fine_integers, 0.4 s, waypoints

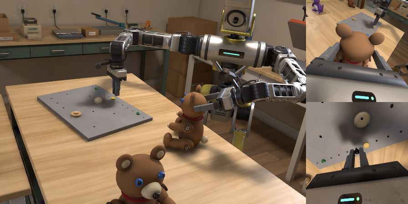R 340 -483 66, 0 0 -100, -67 -74 0, 15. L 537 -69 172, -8 -90 -42, -100 9 0, 99. Base. Camera 1607 17 625, -89 -22 -40, -28 96 8
34028,-48253,6589,-29304,11216,46,1505,53724,-6937,17241,14346,-15780,9196,9947,0,0,0

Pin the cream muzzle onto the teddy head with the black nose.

36461,-54035,9668,-29304,11223,70,16,53704,-6962,17186,14345,-15788,9158,8967,0,3,2
